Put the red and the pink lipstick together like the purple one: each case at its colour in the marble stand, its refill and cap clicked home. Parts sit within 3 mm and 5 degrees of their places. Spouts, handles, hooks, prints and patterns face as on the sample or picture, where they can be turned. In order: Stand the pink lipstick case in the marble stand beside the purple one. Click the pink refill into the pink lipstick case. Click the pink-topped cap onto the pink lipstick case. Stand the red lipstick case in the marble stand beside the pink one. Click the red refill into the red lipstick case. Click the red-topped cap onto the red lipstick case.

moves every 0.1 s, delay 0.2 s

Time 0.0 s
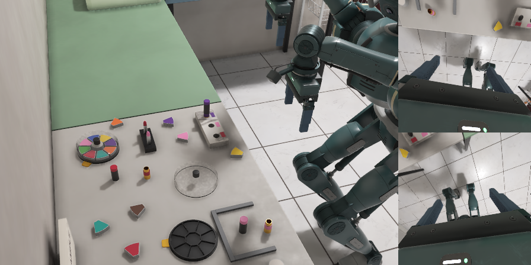C540 R560667573500600499484501599110e590627640 L561675472500600500484500599110e629633443

hold
B502502502
B508506509
B517513518
B525520527
B532525534
B537530540
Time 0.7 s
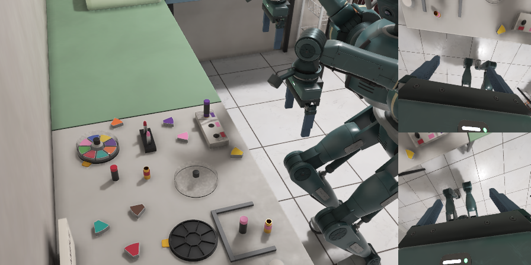C540 R556666565499600499481501598110e585627635 L560674464500600500481500598110e629633440

B542534545
B545536548
B546537550
B546538550
B544537548
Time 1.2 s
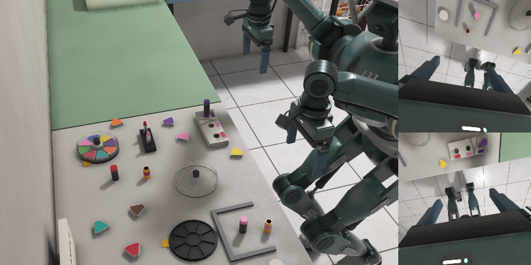C540 R538667526500600499465501594110e557627603 L558675428500600500465500594110e631633416

B541534545
B536529540
B531524534
B524518526
B516513517
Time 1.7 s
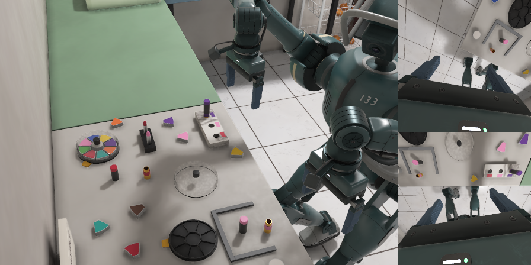C540 R527667484500600499450500587110e532627561 L564675390500600500450500587110e637633390

B507506508
hold
hold
hold
hold
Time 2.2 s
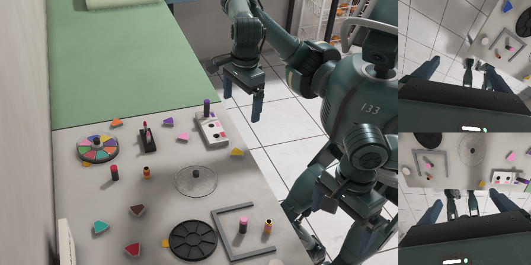C540 R525667473500600499446501584110e526627547 L566674381500600500447500585110e640633382

hold
hold
R502505495500500500460
R505512488500500500460
R509523479500500500460
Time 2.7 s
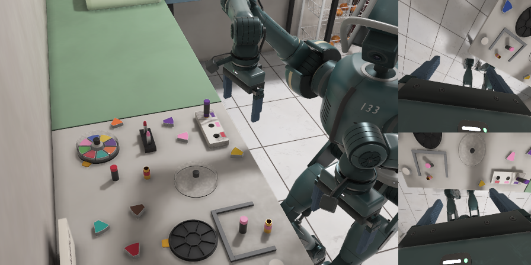C540 R525667473500600499446501584107e526627546 L566674381500600500447500585110e640633382

R512532471500500500460
R514537466500500500460e498504468
R515537465500500500460e500505465
R515537466500500500463e501508464
R514538465e501511463
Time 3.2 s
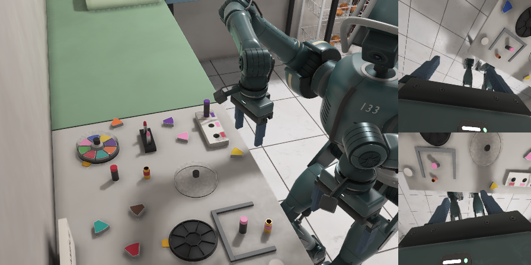C540 R532683457500600500446500584062e524629532 L566674381500600500447500585110e640633382

R514538465
R514538465
R515538466
R514537466
R512533471
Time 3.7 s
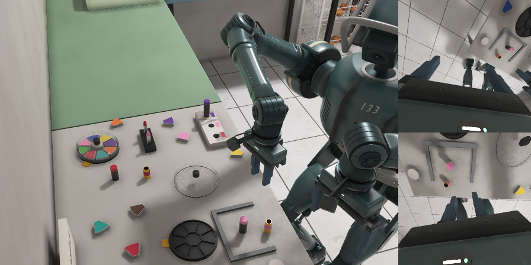C540 R539704438500600500447500585034e526637511 L566675381500600500447500585110e640633382

R510528476e510514473
R507523483
R505518489
R502511495
R500505499
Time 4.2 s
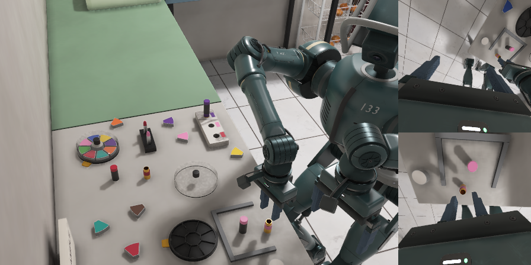C540 R544718427501600500447500585034e529645498 L566675381500600500447500585110e640633382

R499501500
hold
hold
R500507501
R500514501
R500519501
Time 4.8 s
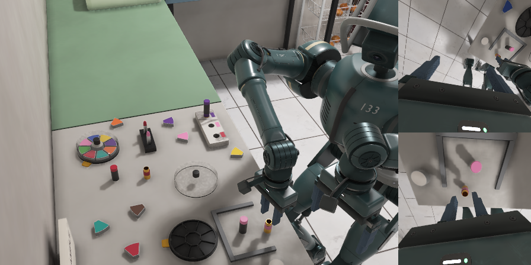C540 R544720426500600500447501585034e529646498 L566675381500600500447500585110e640633382

R501520501500500500493
R500515500
R500509500
hold
hold
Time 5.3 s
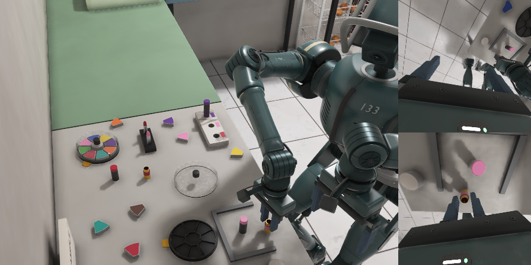C540 R544729427500600500447500585027e528650496 L566675381500600500447500585110e640633382

R500500500500499500486
hold
hold
hold
hold
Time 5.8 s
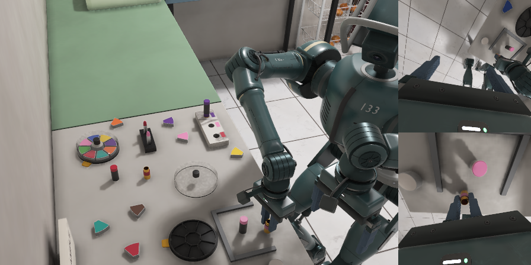C540 R544729427500600500446500584019e528650496 L566675381500600500447500585110e640633382

R500500500500501500490
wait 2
R500491501
R499482503
R495471514
R490466527e492475529
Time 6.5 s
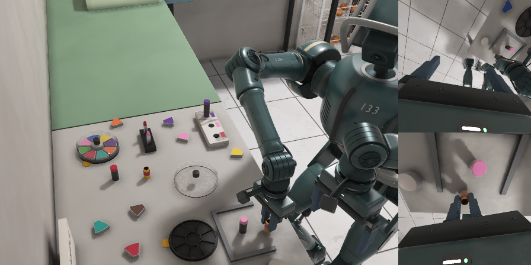C540 R544727427500600500447501585019e528648497 L566675381500600500447500585110e640633382

R486469539
R484477547501500500500
R483485551
R482489553e488491553
R481492554e491494554
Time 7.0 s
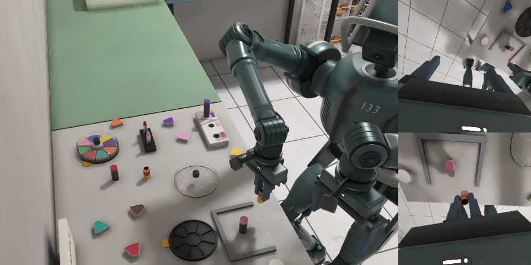C540 R538712445500600499447500585019e522638519 L566675381500600500447500585110e640633382

R482494553e492498555
R482497553e494502556
R481498554e498506557
R481499554e501510557
R481499554e504514558
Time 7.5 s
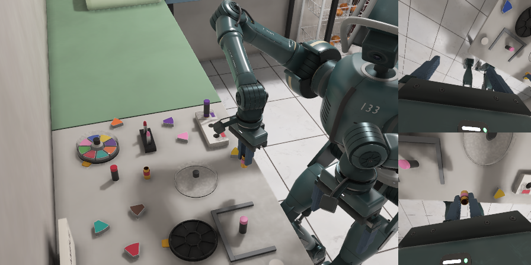C540 R528709474500600499446500584019e518638549 L566675381500600500447500585110e640633382

R482500553e508518557
R482500553e511523555
R481502553501499499500e512532554
R481504553e514539551
R481507553501500500500
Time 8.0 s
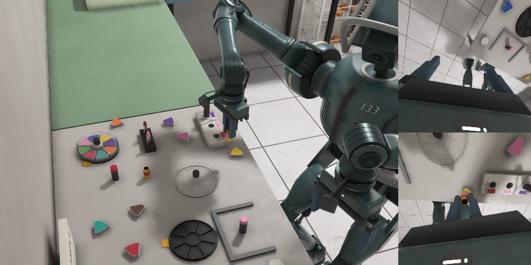C540 R519708502499600499446500584019e523649580 L566675381500600500447500585110e640633382

R481509551
R484515544
R488519534
R493521520
R496520509
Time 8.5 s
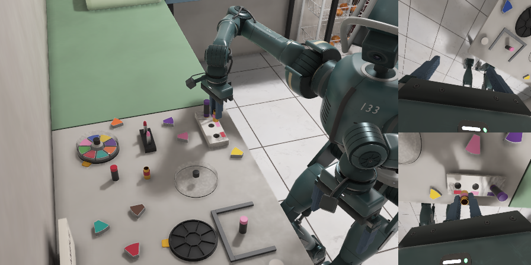C540 R510714528500600499446501584019e534669600 L566674381500600500447500585110e640633382

R498514503
R499507501
R500502499
hold
R500500500
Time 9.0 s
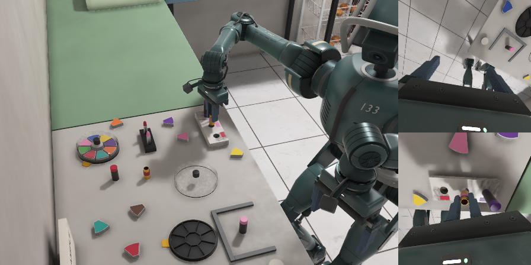C540 R508722532500600500446500584019e535672602 L566675381500600500447500585110e640633382

hold
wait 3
R498501501
R498503502
R499504501
R500505500
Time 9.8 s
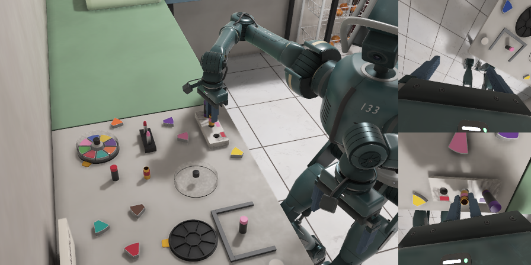C540 R508722532500600500447500584019e535673602 L566675381500600500447500585110e640633382

R500505500
R500506500
R500505500
R501505500
R501505500
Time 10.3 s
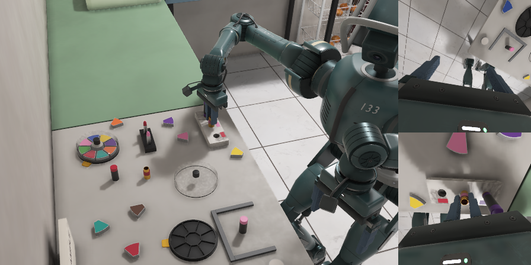C540 R508725532500600500446500584019e535673602 L566675381500600500447500585110e640633382

R500506500
R500506500
R500504500
hold
hold
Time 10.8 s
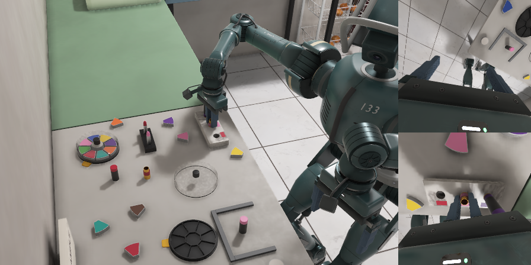C540 R508727532500600500446500584019e535674602 L566675381500600500447500585110e640633382

R500500500
R500500500500500500516
hold
hold
hold
hold
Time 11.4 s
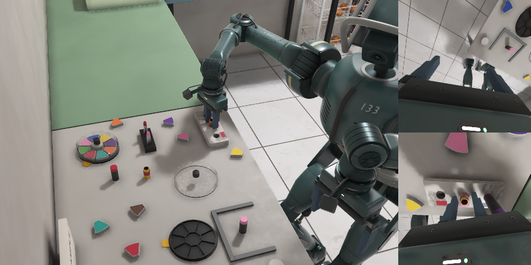C540 R508727532500600500446500584035e535674602 L566675381500600500447500585110e640633382

hold
R499492500
R498484500
R494475498500502500500
R487469494500504500500
R473472488500505500500
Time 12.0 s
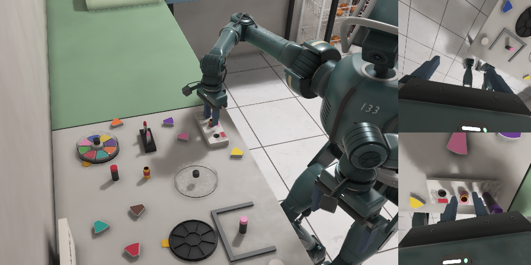C540 R507721532500600500447500585035e535672601 L566675381500600500447500585110e640633382

R462480483500505500492
R456488480500504500500
R454492479500504500500
R453495479500505501500
R453496480500505501500
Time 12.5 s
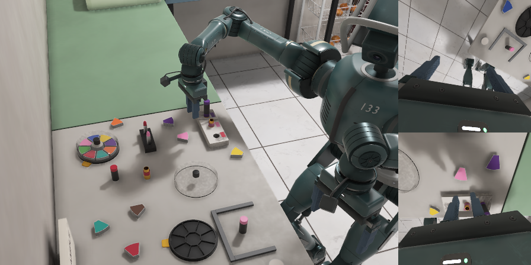C540 R488711523501600500455500589027e524661588 L566675381500600500447500585110e640633382

R453498480500505501500
R455499480500505501500
R460501483500504501500
R468504486500504501500
R478509491
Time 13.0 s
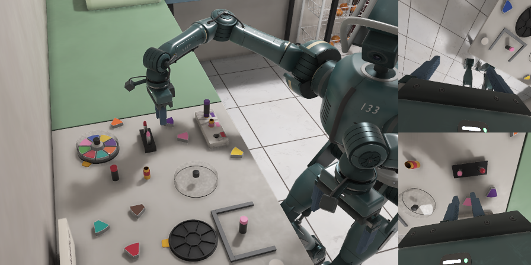C540 R464710513501600500463500593027e514657568 L566675381500600500447500585110e640633382

R486512495
R493510498
R498506500
hold
hold
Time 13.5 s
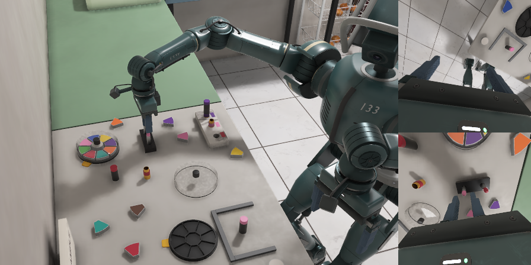C540 R457714510500600500465500594027e512659562 L566675381500600500447500585110e640633382

R500500500
hold
R500501500
R500506499
R500513499
R500518499
R500520499500500500493
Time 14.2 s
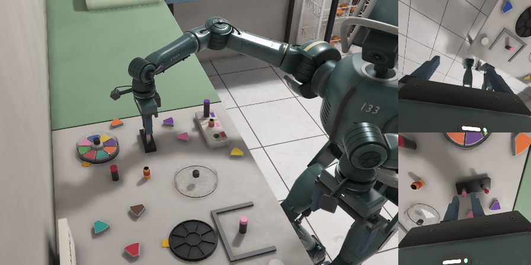C540 R457717510500600500465500594027e511660562 L566675381500600500447500585110e640633382

R500515500
R500509500
R500504500
hold
hold
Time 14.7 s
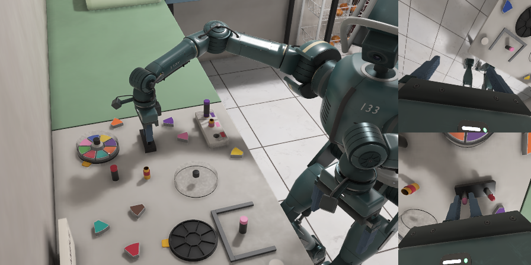C540 R457723510500600500465500594020e511662562 L566675381500600500447500585110e640633382

R500499500500500500480
hold
R500500500
hold
hold
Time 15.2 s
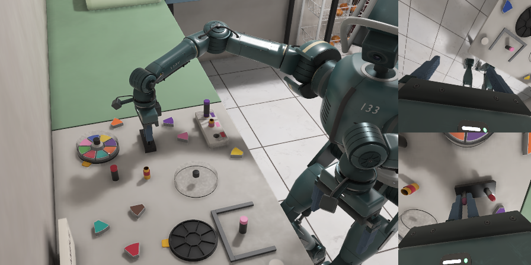C540 R457723510500600500465500594011e511662562 L566675381500600500447500585110e640633382

hold
R500493500
R500484500
R501470500e503486499
R504461502e504481500
R512457505
R520463509
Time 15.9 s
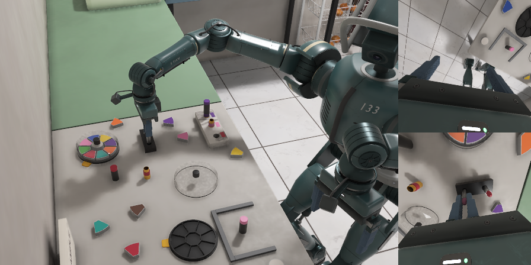C540 R458715510500600500465500594011e512657562 L566675381500600500447500585110e640633382

R531477514
R539492518
R544500521
R546502521
R547503521
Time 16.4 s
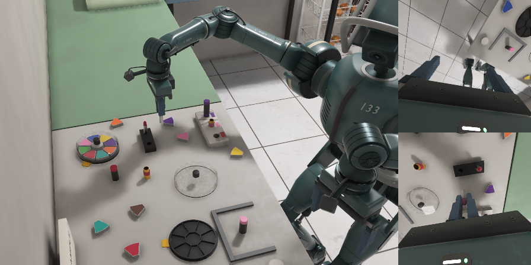C540 R472702517499600500465500594011e519656578 L566675381500600500447500585110e640633382

R547504521
R547504521500500498500e520515530
R545504520
R538507517
R529512513
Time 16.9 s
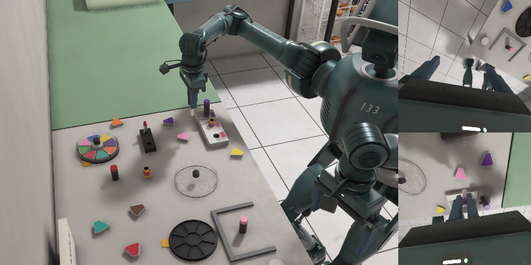C540 R497703528499600500465500594011e530664596 L566675381500600500447500585110e640633382

R517516508
R508517503
R502512501
R500506500
R500503500
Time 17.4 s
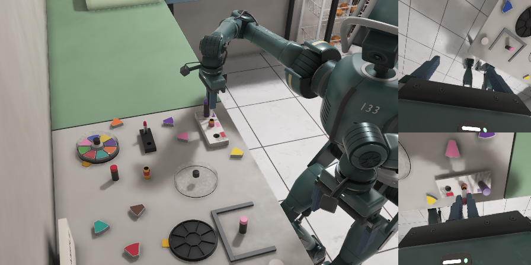C540 R508710532500600500465500594011e534671601 L566675381500600500447500585110e640633382

hold
hold
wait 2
R500502499
R501504499
R501506499
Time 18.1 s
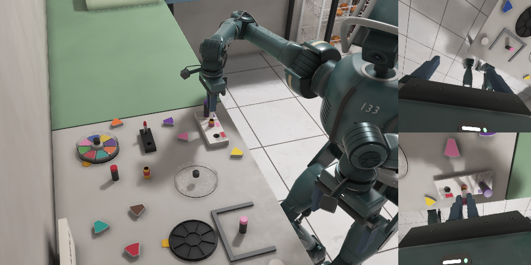C540 R508711532500600500465500594011e534671601 L566675381500600500447500585110e640633382

R500508500
R500512500
R500514500
R500514500
R500513500
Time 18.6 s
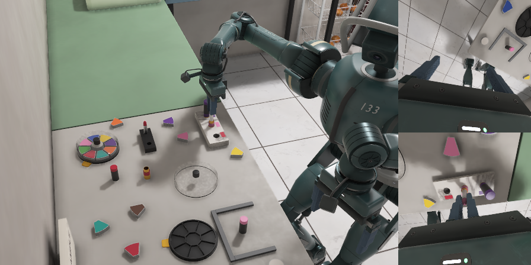C540 R508716532500600500465500594011e535672601 L566675381500600500447500585110e640633382

R501512501
R501512501
R502514501
R502518501
hold
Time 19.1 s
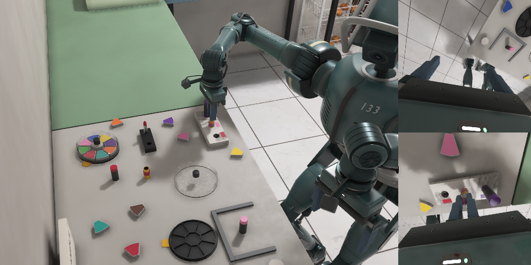C540 R508720532499600500465500594011e535673602 L566674381500600500447500585110e640633382

R502518502
hold
hold
R501509501
R500501500501500498515
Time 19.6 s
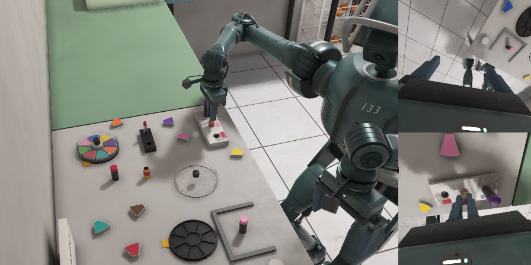C540 R508721532498600500465500594011e535674602 L567675381500600500447500585110e640633382

R500500500
R501499500500500499500
hold
R500499500
hold
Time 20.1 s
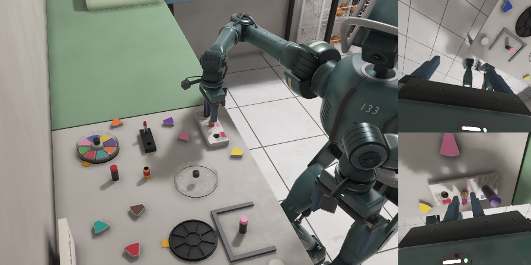C540 R508721532500600500465500594026e535673602 L566674381500600500447500585110e640633382

hold
R500492500500500500509
R500482499
R500469495
R501463489e491482490
R504471474e485471481
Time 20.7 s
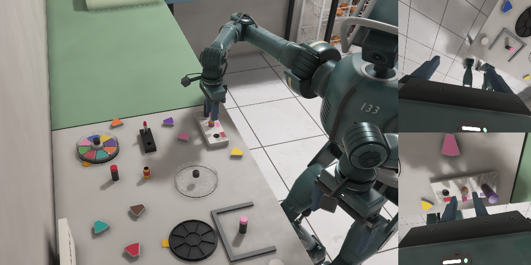C540 R508715532500600500465500594035e534671601 L566674381500600500447500585110e640633382

R508486460
R510498450
R510505447500501500500
R510507446
R511507445e481477449
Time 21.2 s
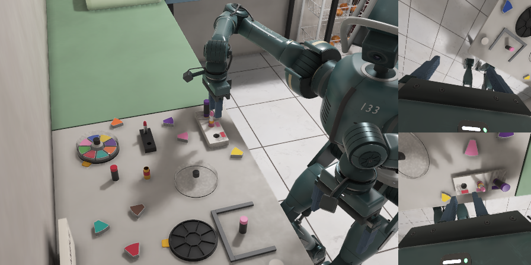C540 R511705513500600501465500594035e523656584 L566675381500600500447500585110e640633382

R511507445e484481447
R510507445e487485446
R510507445e491489445
R510507445e494492444
R510507445
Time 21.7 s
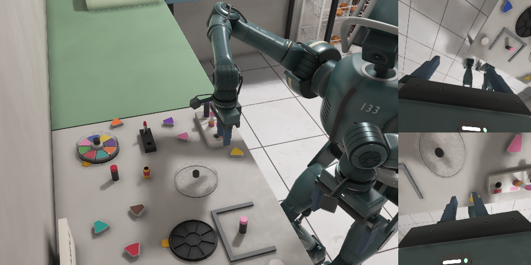C540 R517709484500600501465499594035e515646555 L566674381500600500447500585110e640633382

R510507445499500501500
R510507446
R510506445e508504446
R510506445e512505446
R509507446e515508448
